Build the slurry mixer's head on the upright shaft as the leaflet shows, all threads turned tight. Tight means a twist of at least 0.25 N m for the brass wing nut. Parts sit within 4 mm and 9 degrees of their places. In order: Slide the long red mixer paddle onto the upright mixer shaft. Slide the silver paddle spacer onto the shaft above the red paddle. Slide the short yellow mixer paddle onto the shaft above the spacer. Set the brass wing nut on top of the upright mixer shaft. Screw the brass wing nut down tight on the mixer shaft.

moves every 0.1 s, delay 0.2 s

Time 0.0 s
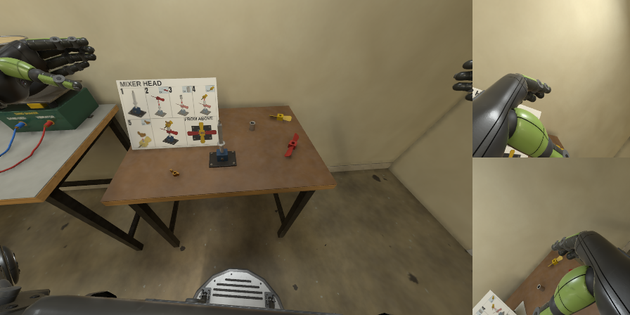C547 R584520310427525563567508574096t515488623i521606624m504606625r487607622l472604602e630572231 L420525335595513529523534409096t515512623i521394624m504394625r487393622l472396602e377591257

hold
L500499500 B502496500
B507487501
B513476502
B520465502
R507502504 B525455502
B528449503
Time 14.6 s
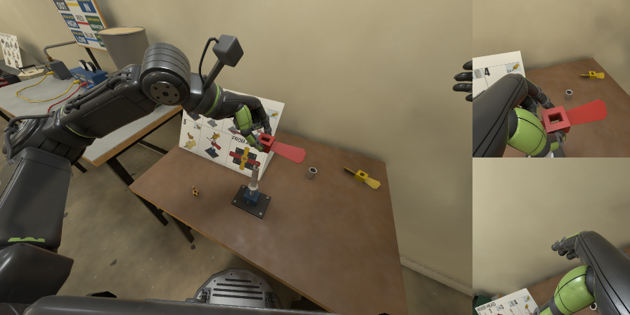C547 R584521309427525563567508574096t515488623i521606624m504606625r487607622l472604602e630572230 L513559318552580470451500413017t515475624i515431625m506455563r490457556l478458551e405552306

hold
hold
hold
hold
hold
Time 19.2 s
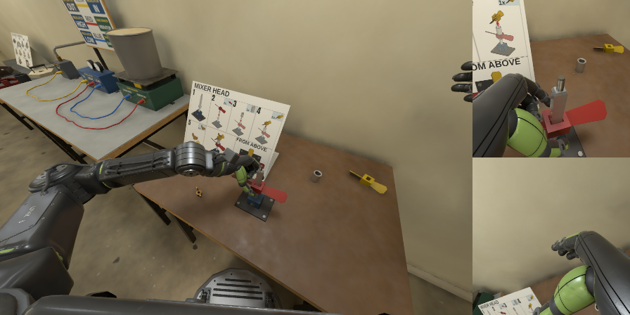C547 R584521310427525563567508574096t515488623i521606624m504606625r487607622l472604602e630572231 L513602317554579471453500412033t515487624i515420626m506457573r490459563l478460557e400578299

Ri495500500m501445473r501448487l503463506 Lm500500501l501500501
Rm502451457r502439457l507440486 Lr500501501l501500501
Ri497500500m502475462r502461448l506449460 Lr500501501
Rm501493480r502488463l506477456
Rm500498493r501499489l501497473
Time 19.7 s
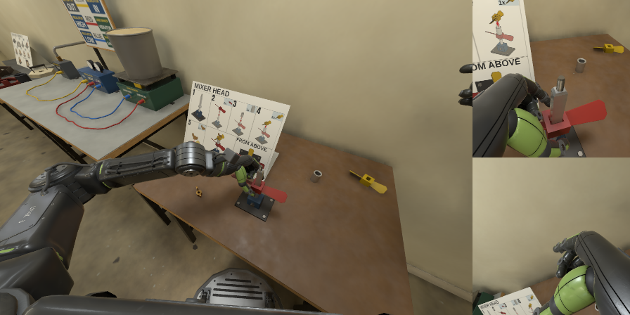C547 R584521310427525563567508574072t515488623i516604624m506545584r489541582l479542588e630572231 L513602317554579471453500412034t515487624i515420626m506456574r490460565l479461559e400578299

Rm500499495r500500498l500500490
R499500500t500505501i500491501m500500496r500500497l500500496 L498498500
R498507504500499499500t500512501i500484501 L493492503500500499500
R497516510499499498500t500515501i500485501 L486485507499500497500
R497526516498498497500t500513500i500487500 L477478513497500495500
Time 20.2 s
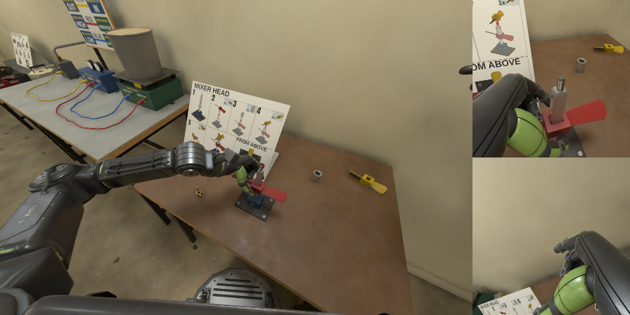C547 R584521310427525563567508574065t515491624i515598625m506543575r490540567l479539560e629573231 L512602318554579471453500412034t515487624i515420626m506456574r490460566l479461559e399577298

R497535520498497496500t500512500i500489500 L468474519496500492500
R497541521498497495500t500511500i500495500 L462478523495500491500
R498543520497497495500t500505500i500496500 L459485527495500490500
R500544518497497495500t500504500i500498500 L461495531495500490500
R501545516498496495500t500501500i500497500e492518490 L466504531495500491500
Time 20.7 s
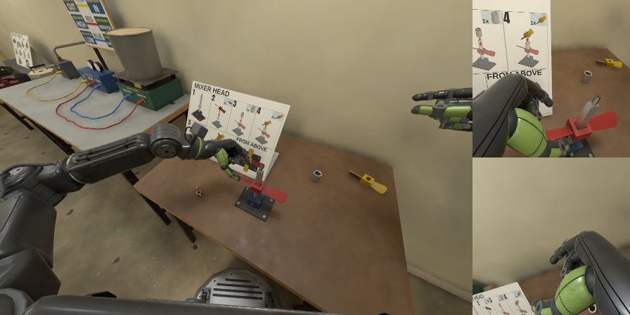C547 R583540320426533559563506577035t515512624i515581625m506544574r490540566l479539560e626583229 L497590327564569466453500412034t515487624i515420626m506456574r490460566l479461559e385571288

R502546515498496495500t500511499i501488499m500500498r500501498l500501498 L475506525496501493500
R502547514497497495500t500503500i500496500m500500499r500501500l500501500 L483505517498501495500
R502546512498497495500t500499500i500504500m500500501l500500501 L492502508499500498500
R502546511498497495500r500500501
R501547511498496495500m500500501 L500499499
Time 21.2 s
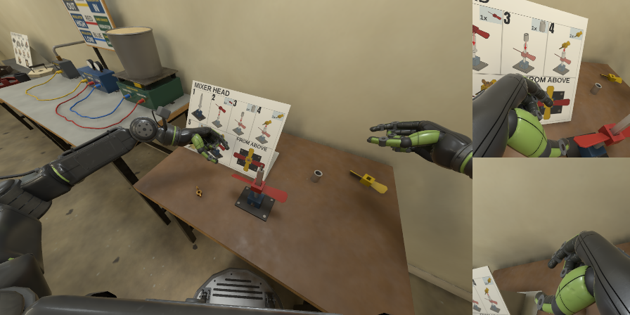C547 R584566329425542551558504581025t515518624i516573625m506544573r490541566l478540559e622592224 L483591340572557461452500412034t515487624i515420626m506456574r490460566l479461559e383575284

R501547511498496495500
R500547510498497494500
R499546510498497494500
R498544510498496495500
R497540509498497496500
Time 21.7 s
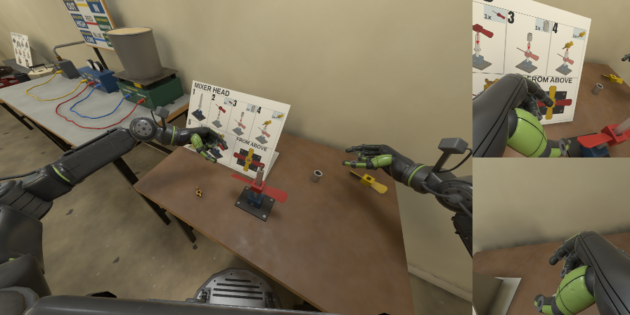C547 R584596336427552543552501586031t515515624i515579625m506544574r490541566l478539560e618597222 L483591341572558461453500412034t515487624i515420626m506456574r490460566l479461559e384575284

R496531506499498496500
R495521504500498497500
R497509502
hold
hold
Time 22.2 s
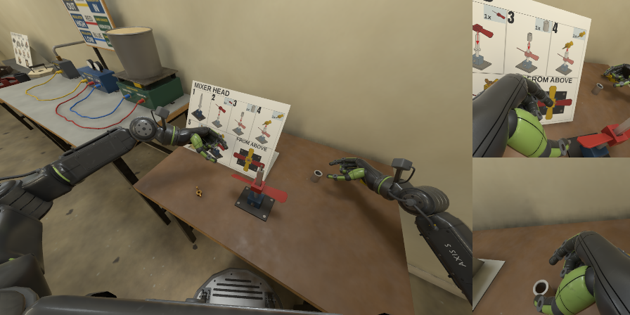C547 R583611339428557539547500588031t515515624i515579625m506544574r490541566l478539560e617599225 L483591340572558461453500412034t515487624i515420626m506456574r490460566l479461559e384575284

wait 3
R499498498
hold
R500498499
hold
hold
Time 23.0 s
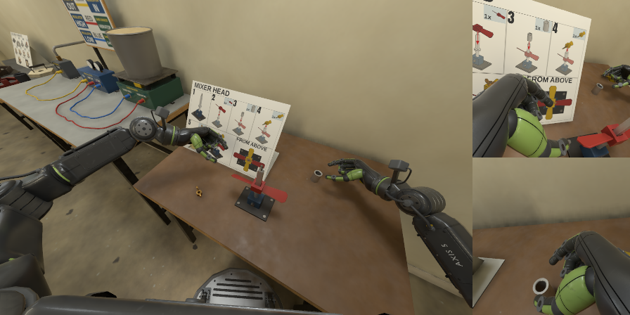C547 R583611339428557539548500588031t515515624i515579625m506544574r490541566l478539560e617599224 L483591341572558461453500412034t515487624i515420626m506456574r490460566l479461559e384575284

R496505501
R493512503
R490517504499500500500
R489520505t500506500i500495500
R491517505
R493513503t500505500i500496500
